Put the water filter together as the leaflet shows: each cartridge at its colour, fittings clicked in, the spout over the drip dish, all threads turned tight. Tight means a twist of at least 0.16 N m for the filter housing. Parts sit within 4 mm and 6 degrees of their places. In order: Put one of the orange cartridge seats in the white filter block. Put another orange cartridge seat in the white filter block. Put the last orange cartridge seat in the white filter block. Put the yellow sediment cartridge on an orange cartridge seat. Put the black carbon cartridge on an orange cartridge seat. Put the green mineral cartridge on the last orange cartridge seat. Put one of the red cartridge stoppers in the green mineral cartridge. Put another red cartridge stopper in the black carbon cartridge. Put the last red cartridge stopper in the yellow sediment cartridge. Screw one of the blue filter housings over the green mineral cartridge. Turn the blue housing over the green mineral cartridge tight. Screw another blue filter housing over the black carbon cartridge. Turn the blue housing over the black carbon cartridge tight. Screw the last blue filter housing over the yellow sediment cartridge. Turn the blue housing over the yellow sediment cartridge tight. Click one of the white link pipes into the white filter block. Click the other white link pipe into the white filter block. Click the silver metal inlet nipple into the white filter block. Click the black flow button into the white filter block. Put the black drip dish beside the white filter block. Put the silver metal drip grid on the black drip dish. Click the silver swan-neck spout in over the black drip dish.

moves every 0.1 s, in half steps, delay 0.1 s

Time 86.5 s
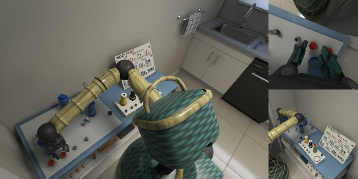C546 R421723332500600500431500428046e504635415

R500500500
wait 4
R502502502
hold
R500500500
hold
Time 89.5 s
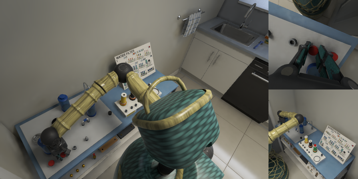C546 R421733331500600500431500428029e502640414

R502450502
R508436508
R519422521
R531418535
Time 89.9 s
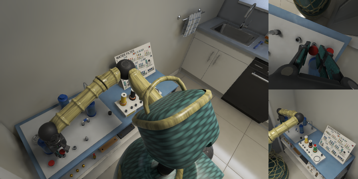C546 R422721333500600500431500428029e505635415

R545424549
R554438559
R560452568
R564466574e589488546
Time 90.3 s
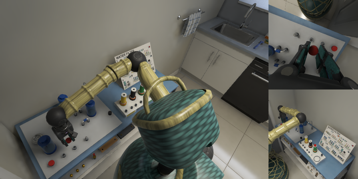C546 R432706344499600500431499428029e519625423

R568476576e593494544
R568484576e595496541
R568488578e597498537
R568490578e599502535
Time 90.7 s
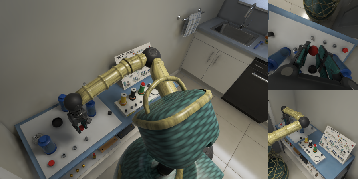C546 R447700361499600499431499428029e540623433

R570492578e601504531
R570494576e601504525
R568492576e602504519
R568492578e602506515
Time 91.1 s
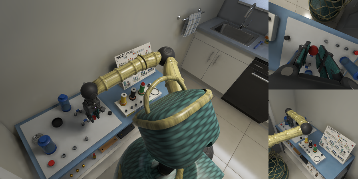C546 R462698378499600499431499428029e562624440

R568492578e602508511
R568492576e602508507
R568492576e602508503
R568492578e598506497
